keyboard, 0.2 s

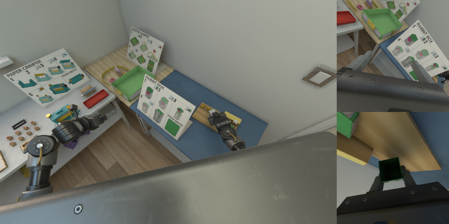R 333 804 461, 12 71 70, -89 39 -24, 44. L -348 602 356, 31 56 77, 93 -35 -12, 110. Camera 1626, 0 85 52, 100 0 0

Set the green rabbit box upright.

R> a1 r3 w3 k4 q14 l15 x5
